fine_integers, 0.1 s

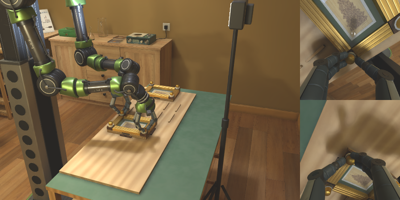R 551 -119 888, -5 -3 -100, -84 -54 6, 14, tips 0 -18 144, 12 9 146, -12 17 148. L 385 25 886, 4 4 -100, -76 -65 -6, 16, tips 0 20 144, 12 -13 147, -12 -13 147. Camera 888 -1212 1572, -25 87 -43, 96 27 -1
55089,-11877,88779,27177,-14739,-433,1409,0,-1810,14413,1151,897,14577,-1152,1721,14783,38528,2496,88640,-28077,12915,-381,1576,0,1983,14397,1152,-1281,14735,-1151,-1325,14741

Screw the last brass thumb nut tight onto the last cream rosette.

54844,-11671,88706,28879,-10715,-384,1737,0,-1995,14407,1152,1105,14517,-1152,1901,14780,38524,2545,88688,-29825,7960,-225,1895,0,2091,14387,1151,-1428,14618,-1152,-1501,14635
